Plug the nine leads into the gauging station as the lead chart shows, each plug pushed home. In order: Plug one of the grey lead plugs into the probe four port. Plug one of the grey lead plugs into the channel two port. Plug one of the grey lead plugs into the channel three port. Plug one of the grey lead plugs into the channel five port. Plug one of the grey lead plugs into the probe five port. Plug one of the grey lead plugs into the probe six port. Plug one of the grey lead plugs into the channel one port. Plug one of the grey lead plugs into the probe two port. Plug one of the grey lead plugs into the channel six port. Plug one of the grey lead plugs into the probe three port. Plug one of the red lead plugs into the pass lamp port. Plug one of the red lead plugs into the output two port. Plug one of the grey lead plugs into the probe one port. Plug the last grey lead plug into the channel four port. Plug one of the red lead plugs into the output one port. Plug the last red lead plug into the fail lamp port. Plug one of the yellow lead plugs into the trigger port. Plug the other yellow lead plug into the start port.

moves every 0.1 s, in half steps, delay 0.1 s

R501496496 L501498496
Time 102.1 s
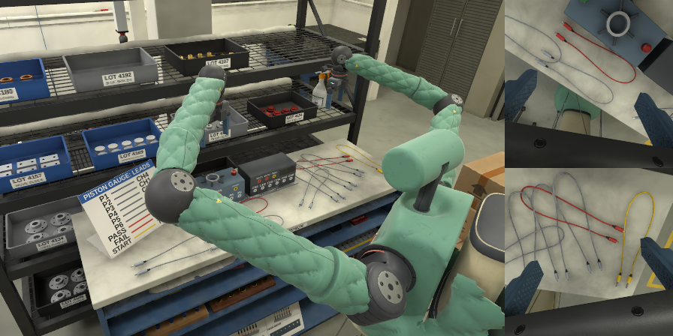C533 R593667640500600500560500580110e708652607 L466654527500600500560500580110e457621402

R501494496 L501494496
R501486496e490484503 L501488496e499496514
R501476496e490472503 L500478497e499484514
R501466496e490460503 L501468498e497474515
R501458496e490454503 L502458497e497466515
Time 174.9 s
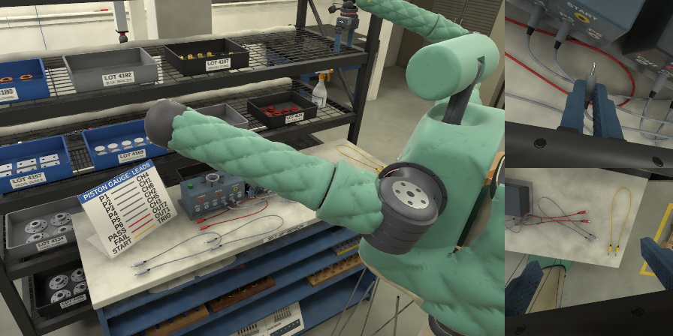C533 R593604640500600500560500580110e708590607 L497722537479594526577500563011e449598437

L478544511500522500500e485570490
L489534507e488562495
L497518503
hold
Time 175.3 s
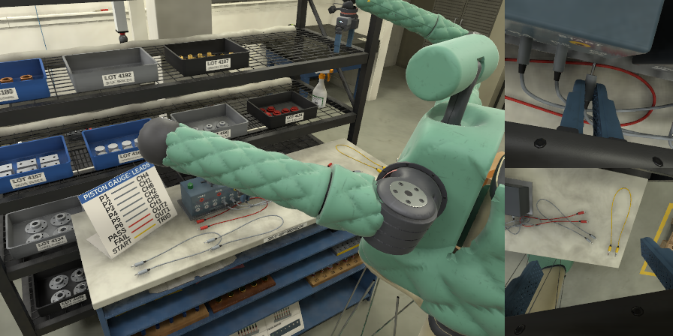C533 R592604640500600500560500580110e708590607 L493730539483594528585500552011e447607435

hold
hold
hold
hold
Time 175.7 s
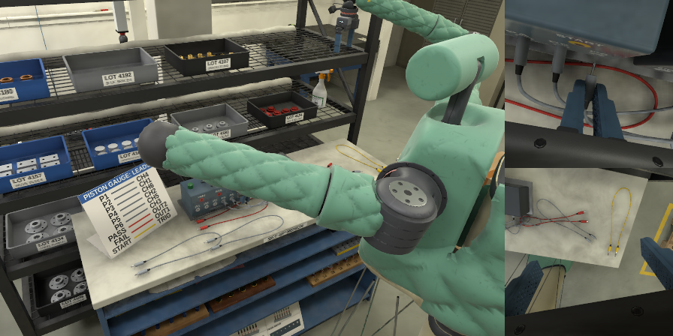C533 R593604640500600500560500580110e708590607 L493731540483594528585500552011e447608435

L496498502
L495496506
L494496508
L495496506
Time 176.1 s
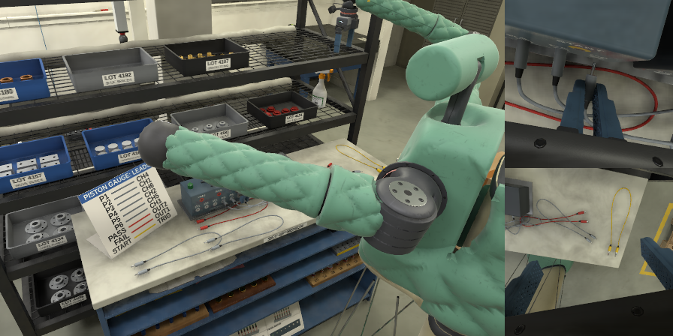C533 R593604640500600500560500580110e708590607 L492731541483594528585500552011e447608435

L495498506
L496498505
L495498506502502501500
hold
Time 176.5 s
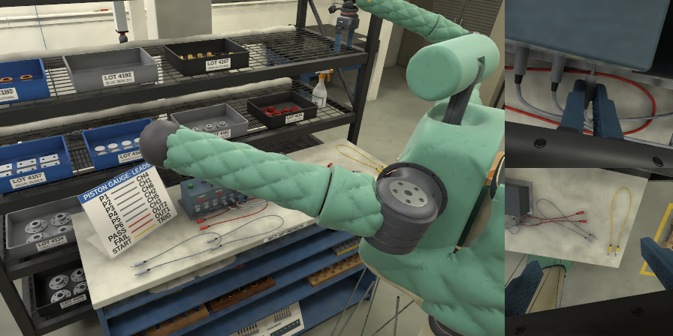C533 R593604640500600500560500580110e708590607 L492730542483594528585500552011e447608436

hold
hold
L495498506
L491498511
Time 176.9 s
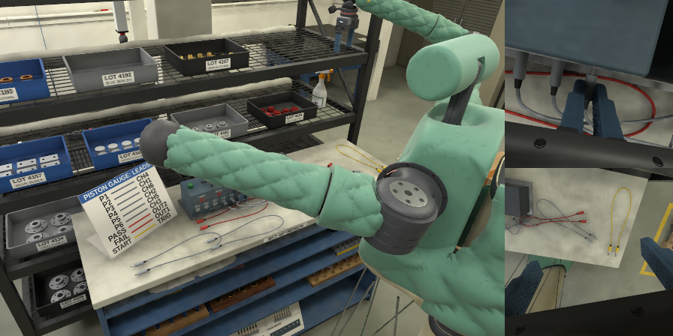C533 R593604640500600500560500580110e708590607 L491730543483594529586500552011e447608436

L490498515
L488498518
L490498515
L491498511
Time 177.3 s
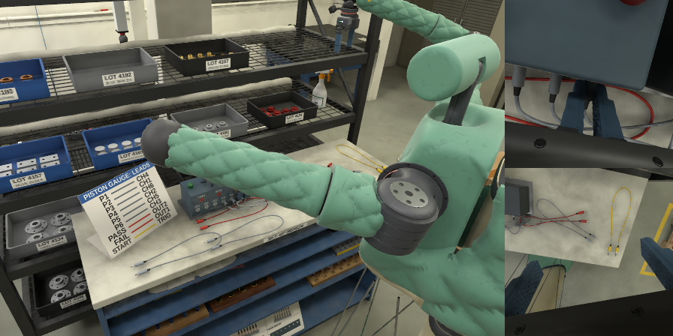C533 R593604639500600500560500580110e708590607 L490730544483595527586500552011e448608437

hold
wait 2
L496498505
L498498499504500501513
L500498497
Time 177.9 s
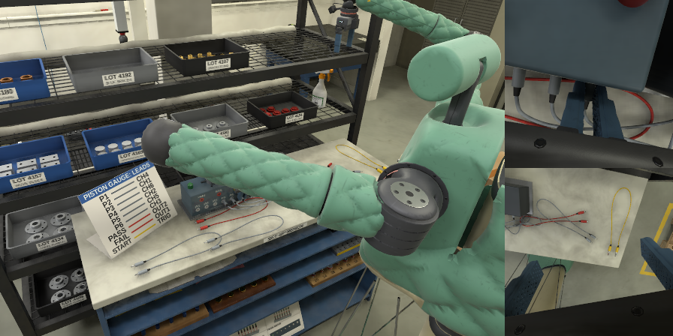C533 R593604640500600500560500580110e708589607 L490730544483595527586500552011e448608438

hold
hold
hold
L502496494502500501500
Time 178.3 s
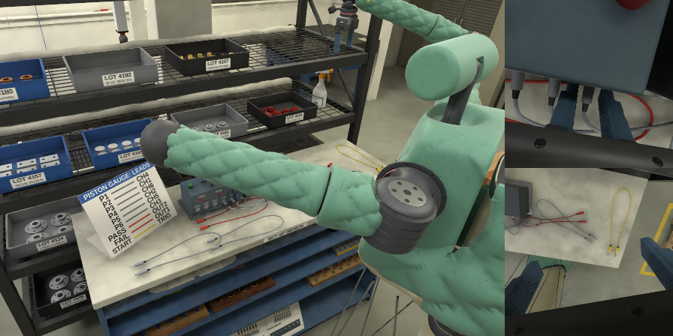C533 R593604640500600500560500580110e708590607 L490731545483594528586500551024e447608437

hold
hold
hold
L504480493
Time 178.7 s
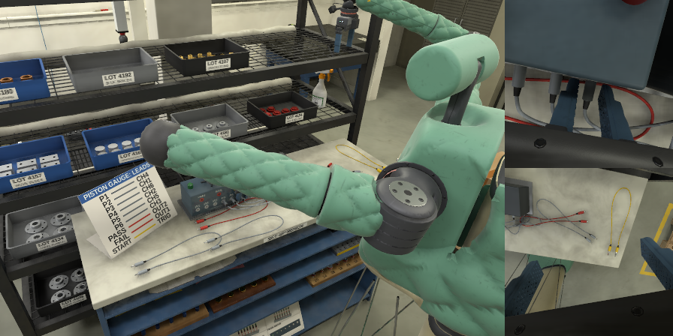C533 R593604640500600500560500580110e708590607 L490730544483594529586500552024e447608437

L506460484500498500500
L503442468498486499500
L498440452497472497512e498466475
L482456434494454495500e495476468
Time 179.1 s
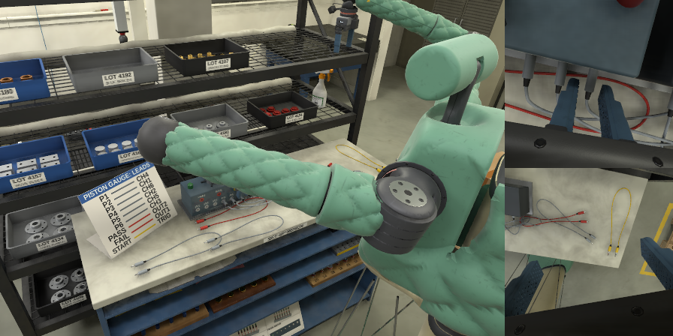C533 R593604640500600500560500580110e708590607 L491724541482594528584500555024e447604433

L467476421491440492500e490492458
L459492417490430490500e489508457
L459496417493426489500e488512454
L461500421495426488500e488518451
